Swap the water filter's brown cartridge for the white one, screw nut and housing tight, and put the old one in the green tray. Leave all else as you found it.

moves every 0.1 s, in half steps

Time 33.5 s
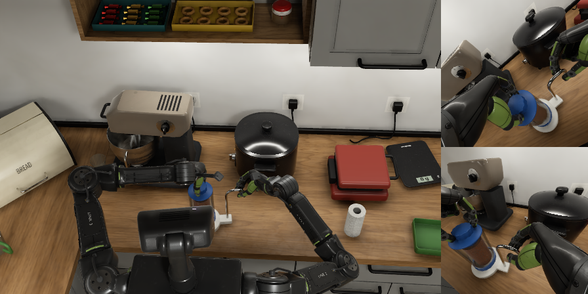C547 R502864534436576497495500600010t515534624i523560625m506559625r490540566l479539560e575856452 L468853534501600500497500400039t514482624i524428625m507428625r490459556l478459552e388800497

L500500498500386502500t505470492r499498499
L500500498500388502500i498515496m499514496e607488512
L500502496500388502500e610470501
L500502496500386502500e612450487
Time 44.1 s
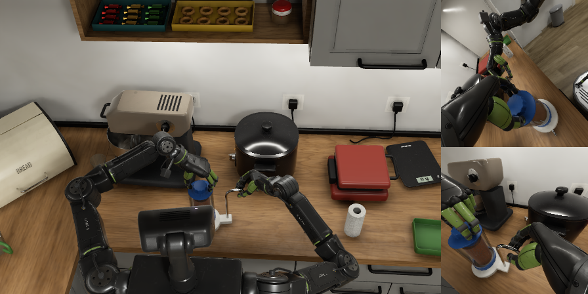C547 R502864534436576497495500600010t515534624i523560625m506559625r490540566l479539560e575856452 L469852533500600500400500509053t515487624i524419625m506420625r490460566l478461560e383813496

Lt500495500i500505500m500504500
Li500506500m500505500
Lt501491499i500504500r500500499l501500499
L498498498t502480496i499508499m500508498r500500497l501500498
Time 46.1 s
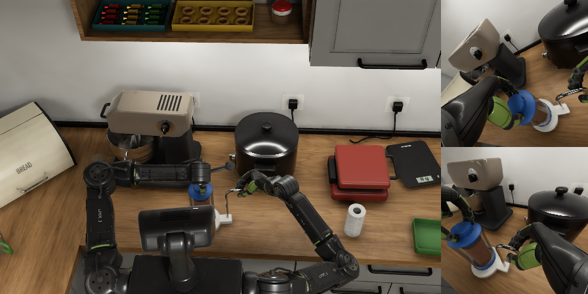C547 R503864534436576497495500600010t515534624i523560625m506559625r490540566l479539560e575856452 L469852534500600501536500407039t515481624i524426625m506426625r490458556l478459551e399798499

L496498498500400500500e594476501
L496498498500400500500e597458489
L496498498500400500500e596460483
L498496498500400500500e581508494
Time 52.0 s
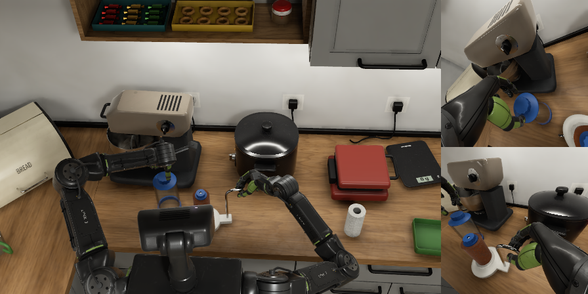C547 R502864534436576497495500600010t515534624i523560626m506559625r490540566l479539560e575856452 L439848549500600500536500407051t515486624i524421625m506420625r490460566l479461559e382782488

L570466461500582498500e477494486
L574484459500590498500e478508494
L572504461500592500500e482522502
L570524461498592500500e489536513
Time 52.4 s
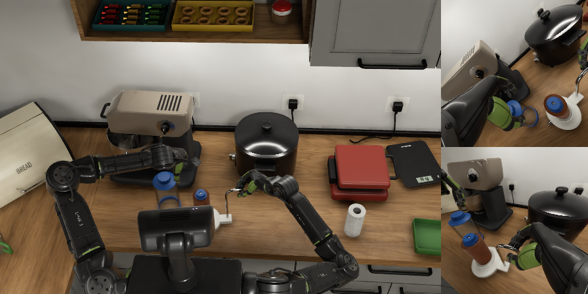C547 R502864534436576497495500600010t515534624i523560626m506559625r490540566l479539560e575856452 L454844541499600501473500404051t515486624i524421625m506420625r490460566l479461560e378783486

L568538462498590498500e496546520
L559544468498582498500e504550522
L549548473500568498500e510550523
L530546481500540498500e508540517
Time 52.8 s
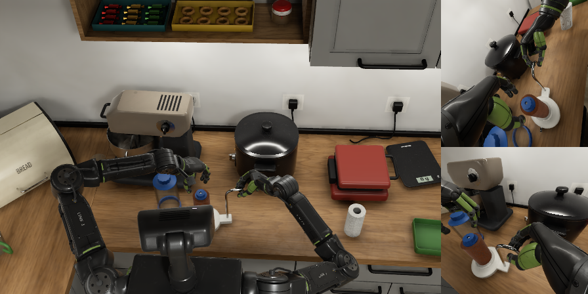C547 R502864534436576497495500600010t515534624i523560626m506559625r490540566l479539560e575856452 L467853534499600500424499435051t515486624i524421625m506420625r490460566l479461560e378792491

L511542491500514498500e505528511
L500536496e505522509
L498528496e503516506
Le504510504
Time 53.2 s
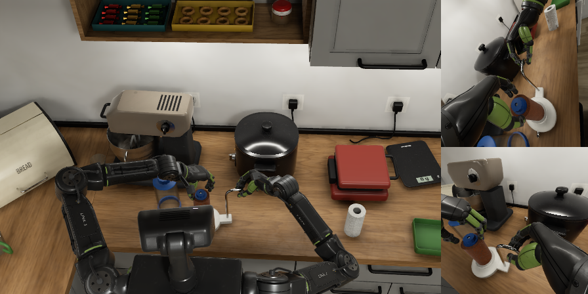C547 R502864534436576497495500600010t515534624i523560626m506559625r490540566l479539560e575856452 L469861534500600501420500440051t515486624i524421625m506420625r490460566l479461560e379796492

L498504498
hold
hold
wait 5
Lt500488500i500512500m500511500
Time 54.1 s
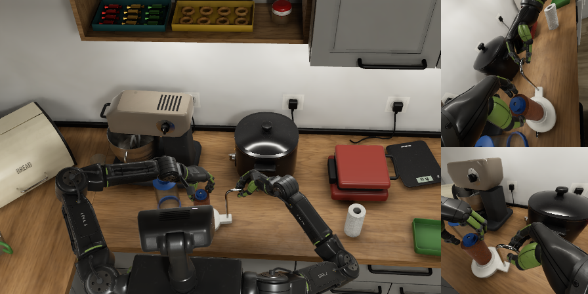C547 R502864534436576497495500600010t515534624i523560626m506559625r490540566l479539560e575856452 L469862534500600500420500440050t515486624i524421625m506421625r490460566l479461560e379797493

hold
Lt500489500i500512500m500512500
Lt500498500i500501500m500501500
L498498496t500496499i499501499m500501499r500500499l500500499
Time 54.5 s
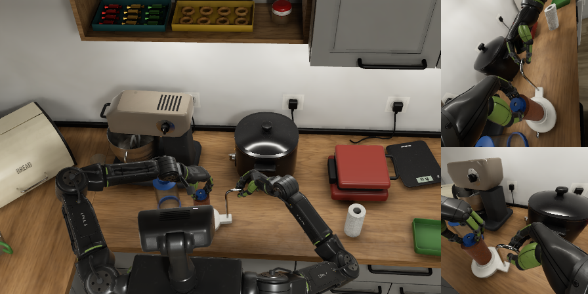C547 R502864534436576497495500600010t515534624i523560626m506559625r490540566l479539560e575856452 L469861534500600501420500440030t515476625i524432625m506430625r490460566l479461560e379797493

Lt501492498i499504499m500504499r500500498l500500498
L498500496500484500500m500505499r500500497e502506502
L498500498500454500500t501492499m500506499l500500498e505516507
L498500498500432500500t501492498i500504499r500499498
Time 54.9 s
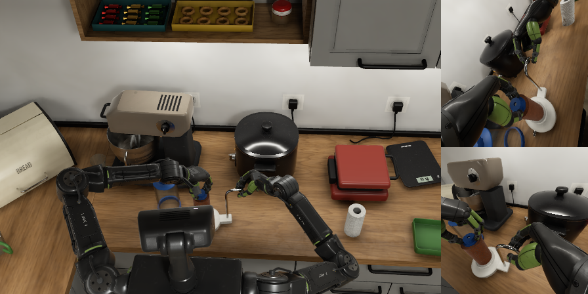C547 R502864534436576497495500600010t515534624i523560626m506559625r490540566l479539560e575856452 L469861533500600500435500424027t515474624i523433625m506430625r490460563l479461557e379798493

L498500498500416500500t501490498i500505499m500507498l500500499
L498500498500404502500t501489498m500508498r500499499l500500499
L498500498500400502500t501488497i499506499m500509497r500500499
L498500498500398500500t501487497i499507499m499510497r500500499l501499499e589488519
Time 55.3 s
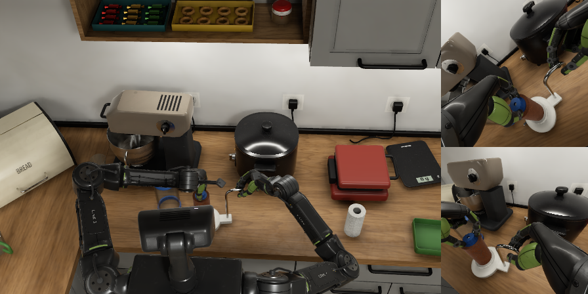C547 R503864534436576497495500600010t515534624i523560626m506559625r490540566l479539560e575856452 L469861534501600500498500400026t515474624i524434625m507430626r490459562l478460556e391796497

L498500498500398500500t501485496m499511496r500500498l501499499
L496500498500398502500t502484495i499507498l500499498
L496500496500398502500t502482495i499508498m499512496r500499498e594512509
L496498496500398502500t502481495l500500498
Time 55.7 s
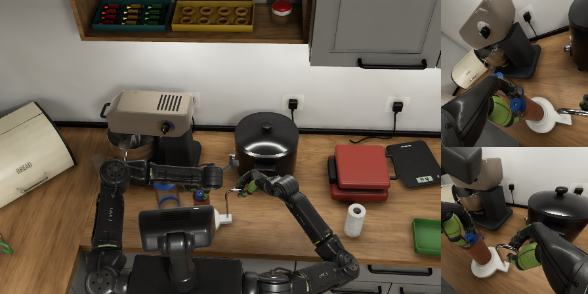C547 R503864534436576497495500600010t515534624i523560626m506559625r490540566l479539560e575856452 L469861534500600501567501426026t515473624i524435625m506431626r490458559l478459554e410796499

L496498496498398500500t502480494i499509497r500499498e585510498
L498498496498400500500t502479493m500513495l500499498
L498498496500400500500i498510497r500499498
L498498496500400500500i498509497e567528492
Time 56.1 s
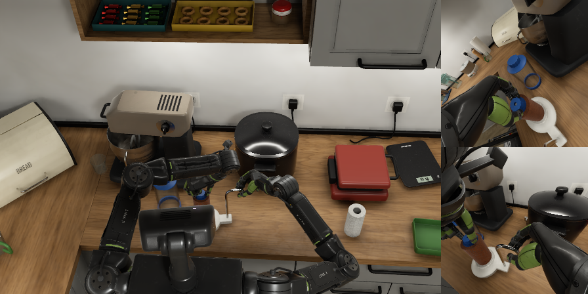C547 R502864534436576497495500600010t515534624i523560626m506559625r490540566l479539560e575856452 L469861534500600500600500492025t516473624i524435625m506431626r490457557l478458552e425801498

L498498496500400500500t501480494r500499498l500500499e568504483
L498498496500402500500t501479494i498510497e566498478
L498498496502434498500e546498486
L498498496502474498500
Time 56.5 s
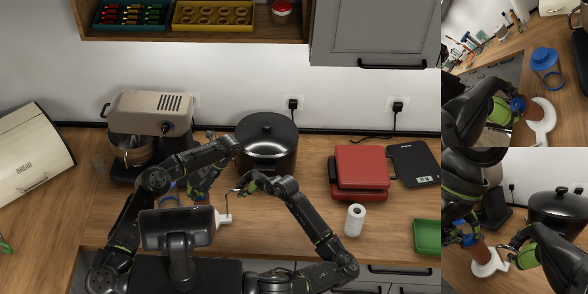C547 R503864534436576497495500600010t515534624i523560626m506559625r490540566l479539560e575856452 L469861533499600501588501548025t515473624i524435625m506431626r490457556l478459551e437801495

hold
L498498498
hold
L498498496500500498500t502483495i499508498m500512496
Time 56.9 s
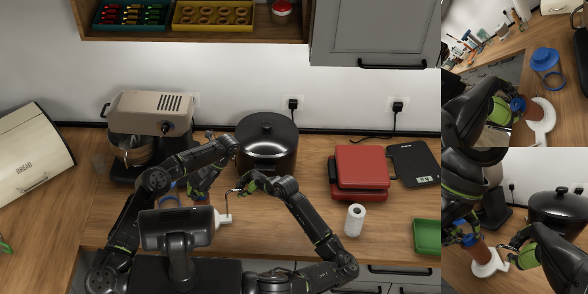C547 R502864534436576497495500600010t515534624i523560626m506559625r490540566l479539560e575856452 L469861534499600500588500548025t515473624i524435625m506431626r490457556l478459551e438801495

Lt501493498i499503499m500505498
Lt500501500i500499500m500499500
Lt500503500i500497500m500497500
L498498498t500505500i500495500m500495500
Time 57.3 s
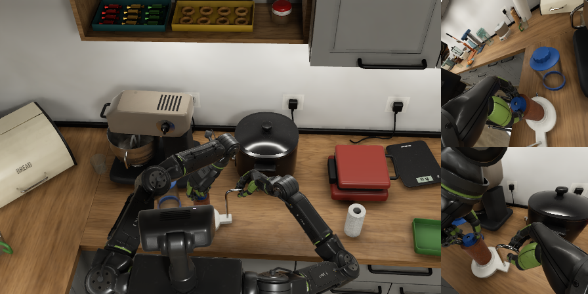C547 R503864534436576497495500600010t515534624i523560626m506559625r490540566l479539560e575856452 L469861533500600500588500548030t516476624i524432625m507429626r490457556l478459551e437800495

Lt499505500i500494500m500496500r500502503l501502502
Lm500499500r500503504l501503503
Lr500502507l501501505
L496498498500502500500i499500500l500500504
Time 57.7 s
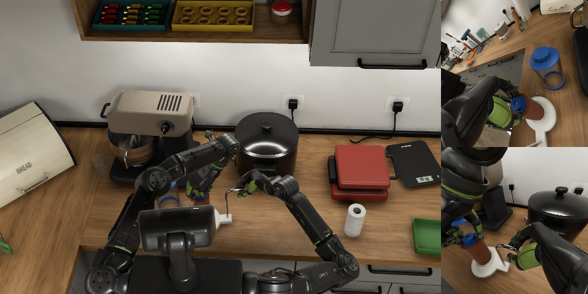C547 R503864534436576497495500600010t515534624i523560626m506559625r490540566l479539560e575856452 L469861534500600500588500548038t515480624i524427625m507427626r490460562l479461555e438801495

L496500496500536500500r500501503l500501503e485498505
L496500496500582500500r500500502l500500502e456496514
L494498497500606500500r500500502e436510522
L496496498500610500500l501500502e430506517
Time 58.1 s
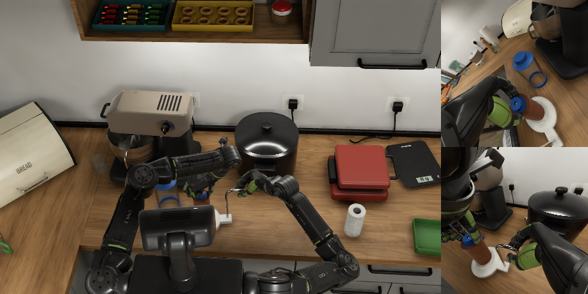C547 R503864534436576497495500600010t515534624i523560626m506559625r490540566l479539560e575856452 L469862533500600500600500490038t515480624i523427625m507427626r490460565l478461558e429800498

L498496498500610500500r500500502
L498496498500612500500l500500501
L498498498500612500500
L498500496500610500500e414478496
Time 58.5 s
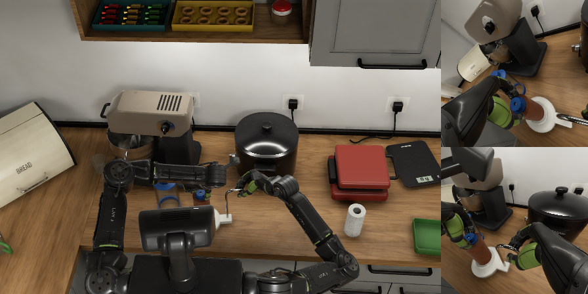C547 R503864534436576497495500600010t515534624i523560626m506559625r490540566l479539560e575856452 L469861534500600501560501420038t515480624i523427625m507427626r490460566l479461559e412797499

L496498496498610500500
L496498498498610500500
L498498498498610498500e401510484
L498500496498610498500
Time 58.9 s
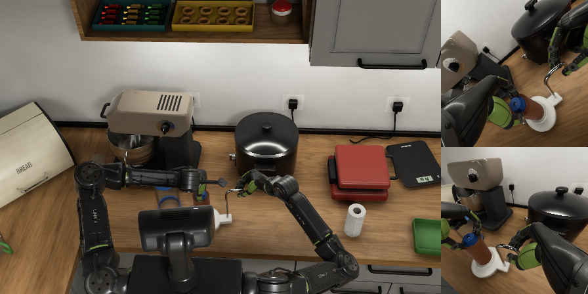C547 R502864534436576497495500600010t515534624i523560626m506559625r490540566l479539560e575856452 L469861533499600500482500402038t515480624i523427625m507427626r490460566l479461559e392795497

L496500498500600498500e426516481
L496500498500588498500
L498498500498580498500
L500498500498576498500
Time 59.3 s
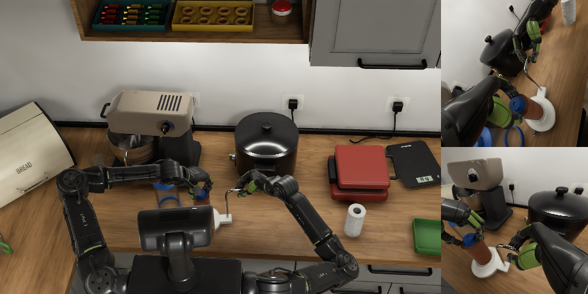C547 R502864534436576497495500600010t515534624i523560626m506559625r490540566l479539560e575856452 L469861533499600500426500433038t515480624i523427625m507427626r490460566l479461559e379799493

L500498500498572498500
L500498500500572498500
L500498498500578500500e509578513
Re500498502 L498498498500584500500e526598519
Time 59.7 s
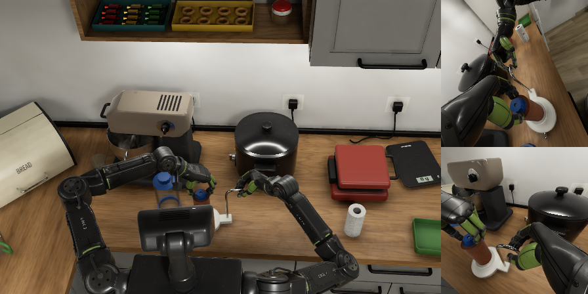C547 R502864534436576497495500600010t515534624i523560626m506559625r490540566l479539560e575856452 L469861533500600500402500482038t515480624i523427625m507427626r490460566l479461559e378809494

L498500498500590500500e552592521
L498500498500600500500
L500498498500592500500
L500496498500554500500
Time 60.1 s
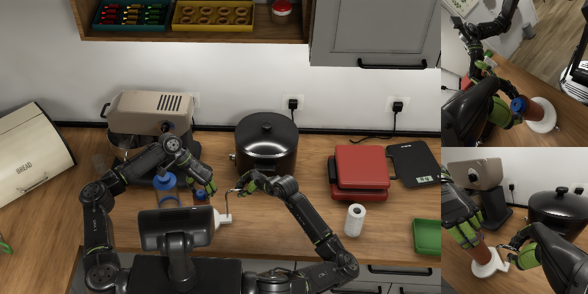C547 R502864534436576497495500600010t515534624i523560626m506559625r490540566l479539560e575856452 L469861533501600500411501546038t515480624i523427625m507427626r490460566l478461559e391822499

hold
L496496498502502500500
hold
L496498498
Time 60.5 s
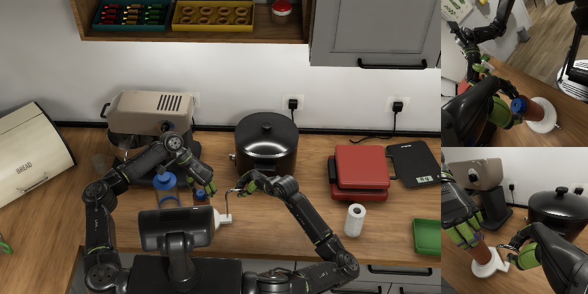C547 R502864534436577497495500600010t515534624i523560626m506559625r490540566l479539560e575856452 L469861533500600500412500548038t515480624i523427625m507427626r490460566l478461559e393822499

hold
Lt500495500i500505500m500506500
hold
Li500505500m500506500
Lt500499500i501500500m500501499
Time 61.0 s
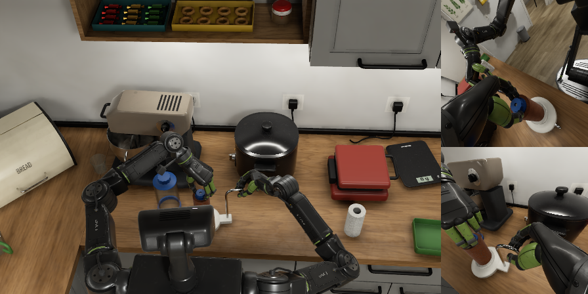C547 R502864534436576497495500600010t515534624i523560626m506559625r490540566l479539560e575856452 L469861533500600500412500548030t515477624i523432625m507432626r490460566l479461559e393822499

Lt501488497i500505498m499506497r500500498l500500499
Lt502475492i499511497m499512495r500500497l501500497
Lt504466487i498515495m499517493
Lt503468488i498513496r500500497l501499497
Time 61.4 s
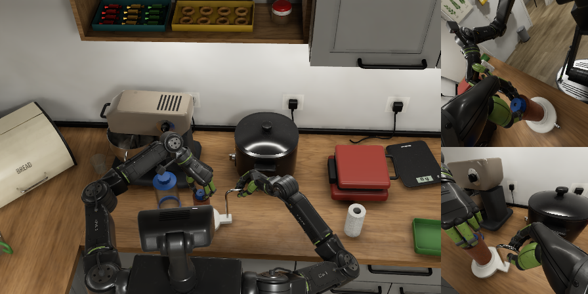C547 R502864534436576497495500600010t515534624i523560626m506559625r490540566l479539560e575856452 L468861533500600500412500548025t515474624i524435624m506432625r490460563l479461557e393822499

L500498498500482500500t503467488i498514496m499519493r500500497
L500498498500440502500t503470489i498513496m500518493l500500498
L498500498502410502500t502472490i498511496m500516493r500500497l500500498
L498500498502404500500t502474492i498510497m500514495l500500498e434482477
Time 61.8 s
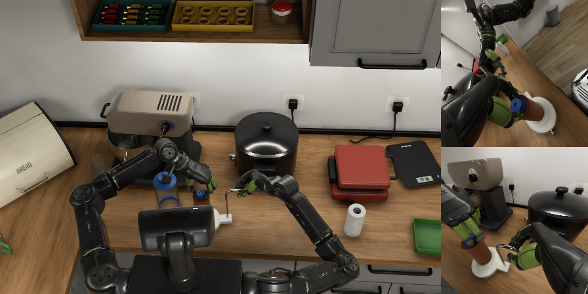C547 R502864534436576497495500600010t515534624i523560626m506559625r490540566l479539560e575856452 L469861533500600500400500504025t514474624i524436625m506432625r491460560l479460554e384822497

L498500498500408500500t502479494i499507498m500512496r500500497l500499498
L498500498500412500500t502481495l500499498
Ri500499500 L498500496500416502500t502483495i499506498m500511496r499499498
L498500496500416502500t502484496l500499499
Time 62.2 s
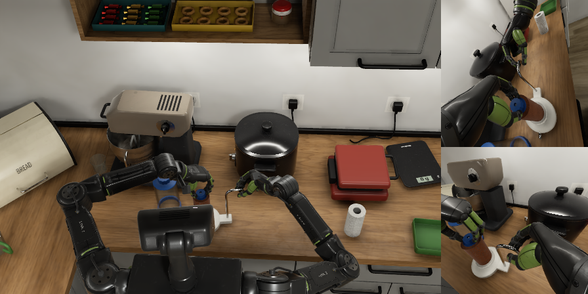C547 R502864534436576497495500600010t515534624i523559626m506559625r490540566l479539560e575855452 L469861534500600501418501443026t513474624i524435625m506431626r490459557l479459552e376816494

L498500498500412502500t503485496
L498500498500410502500t504481495i498508498m499514495r500499499
L498500496498402502500t504479494i498509498m499515495
L496500496498394502500i499509497m500515494r500498499
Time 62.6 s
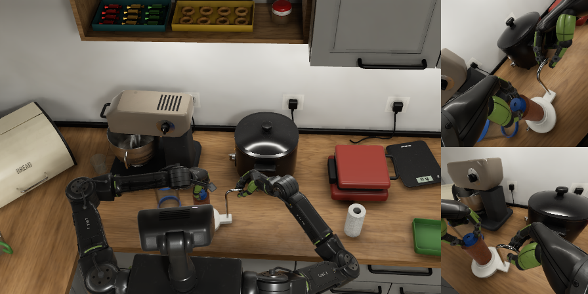C547 R502864534436576497495500600010t515534624i523559626m506559625r490540566l479539560e575855452 L469861534501600500473501404025t515473624i523434625m505431626r490458556l478459551e383813496

L498500496500390502500i499510497
Re500500502 L498500496500388502500t502481494e602496522
L498500496498388502500i498509497e607472514
L498500496496388502500e608448507
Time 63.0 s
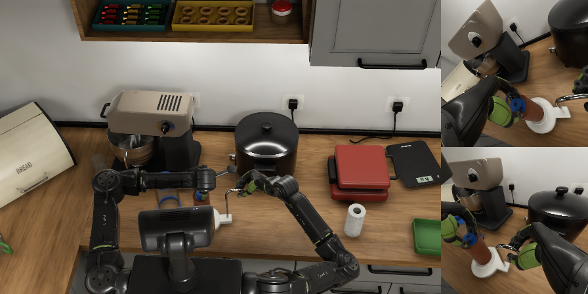C547 R502864534436577497495500600010t515534624i523559626m506559625r490540566l479539560e575856452 L469861534501600501551501414026t514474624i524435625m506432625r490457556l478459551e402811501

L499500494496388502500e607438496
L499500494498388502500t503478493i498510497e604436486
L498498496498388502500
L499498494498388500500t503477493e581512490
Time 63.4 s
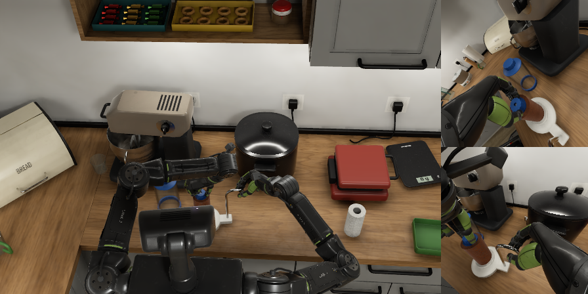C547 R503864534436576497495500600010t515534624i523559626m506559625r490540566l479539560e575856452 L469861534500600501598500479026t515474624i524435625m506431626r490457556l478459551e423801499

L499498494498388500500m499516494e578504483
L499500494498390500500t502478493e577494477
L500498496500422498500m499515494e554498483
L500498496500466498500
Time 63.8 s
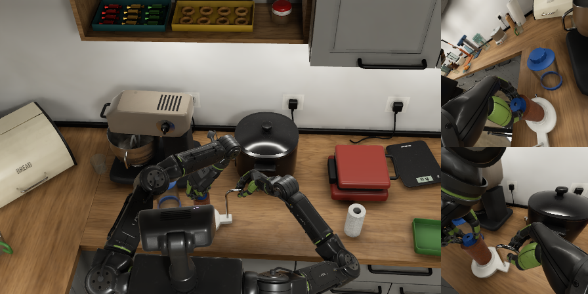C547 R503864534436576497495500600010t515534624i523559626m506559625r490540566l479539560e575855452 L469861534499600500590500544025t515474624i523435625m506431626r490457556l478459551e436800495

hold
hold
Lt501481495i499509497m500513495
Lt500491498i500504499m500506498
Lt500501500i500499500m500499500
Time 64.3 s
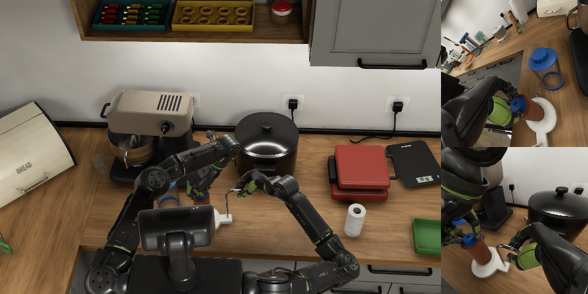C547 R502864534436576497495500600010t515534624i523559626m506559625r490540566l479539560e575855452 L469861534499600500590501544026t515474624i524434625m506431626r490457556l478459551e437801495

Lt500503500i500497500m500497500
L498498496t500505500i500495500m500495500
hold
hold
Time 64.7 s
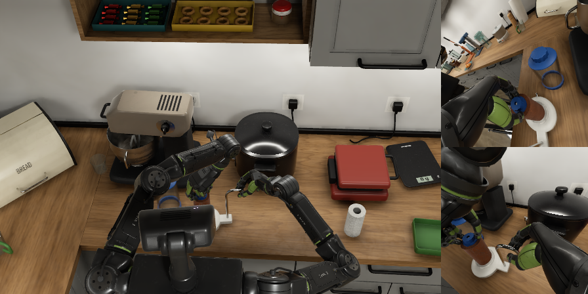C547 R503864534436576497495500600010t515534624i523559626m506559625r490540566l479539560e575855452 L469861533500600500590500544036t515479624i524429625m506427626r490457556l478459551e437801495

Li500498500r500500503l500501502
Lr500501504l500502505
L496498498500532500500i500498500r500502507l500501504e488498503
L496498496500578500500e457496512
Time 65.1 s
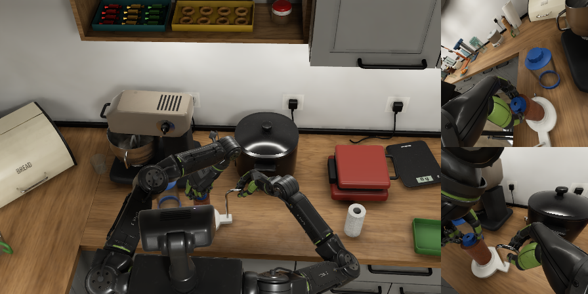C547 R503864534436576497495500600010t515534624i523559626m506559625r490540566l479539560e575855452 L469861534500600500596500528037t515479624i524427625m506426626r490459562l478460556e436800496

L496498496500604500500r500500503l501500502e436510520
L498496498500610498500r500500502
L498498500500608498500r500500502l500500502e440462502
L498498498500608500500l500500502
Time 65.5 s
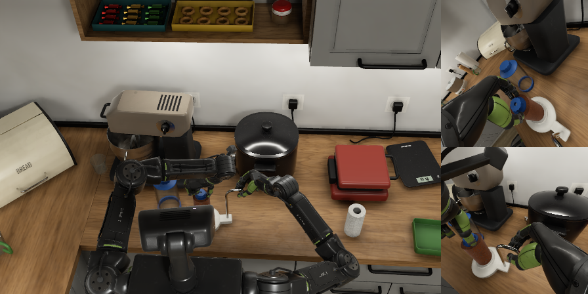C547 R502864534436576497495500600010t515534624i523559626m506559625r490540566l479539560e575855452 L469861534500600500586500450038t515479624i524427625m506426626r490459565l478460558e421797498

L496498496500610500500r500501501
L498498496500610500500
L496500496500610500500l500501501
L496500498498610500500
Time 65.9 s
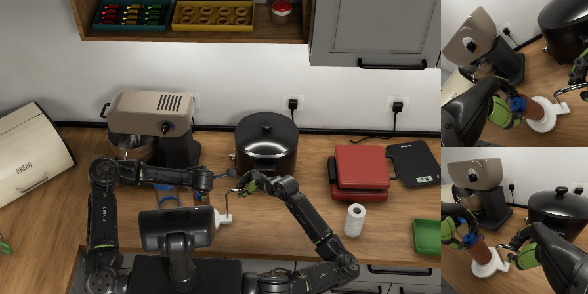C547 R503864534436576497495500600010t515534624i523559626m506559625r490540566l479539560e575856452 L469861533500600500522500402038t515479624i524427625m506426626r490460566l478461559e403793498

L498498498498610498500e401510484
L498498496498608498500
L498498498500598498500l501500500
L498498498500586498500e443516484
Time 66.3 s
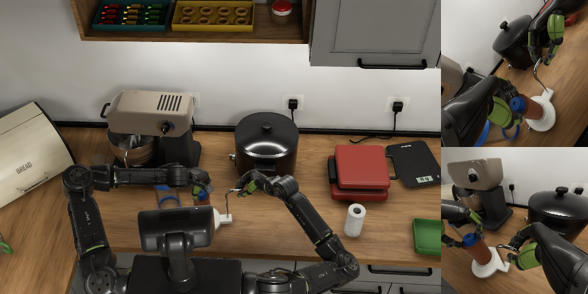C547 R502864534436576497495500600010t515534624i523559626m506559625r490540566l479539560e575856452 L469861533499600501448500415038t515479624i524427625m506426626r490460566l479461560e384796494

L498500500498578498500
L498500500498574498500
L498498500500572498500
L498496500500570498500e493556507
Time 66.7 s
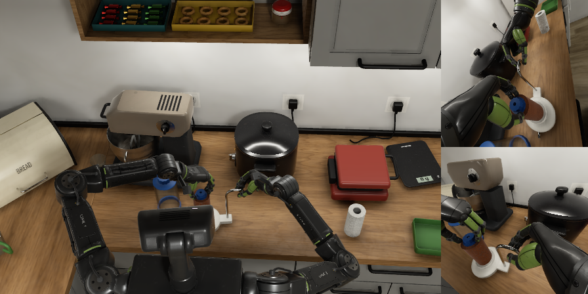C547 R502864534436576497495500600010t515534624i523559626m506559625r490540566l479539560e575855452 L469861533500600501411500454038t515479624i524427625m506426626r490460566l479461560e378800493

L500498500500574500500e507586515
Re500498500 L500500498500582500500e524600518
L498500498500588500500e548588521
L498500498500598500500
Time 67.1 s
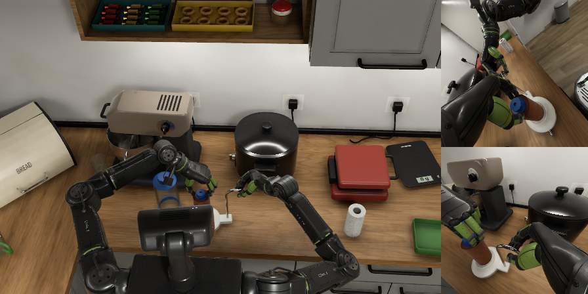C547 R502864534436577497495500600010t515534624i523559626m506559625r490540566l479539560e575855452 L468861533500600500401500514038t515479624i524427625m506426626r490460566l479461560e382818496

L498498498500596500500
L500496496500562500500
hold
hold
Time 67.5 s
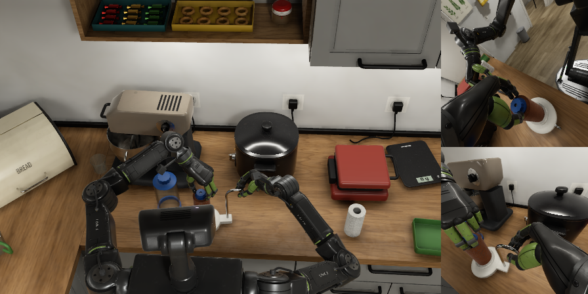C547 R503864534436576497495500600010t515534624i523559626m506559625r490540566l479539560e575855452 L469861533500600500413500549038t515479624i524427625m506426626r490460566l479461560e393821499

hold
hold
Lm500502499
Lt500496500i500504500m500506499
hold
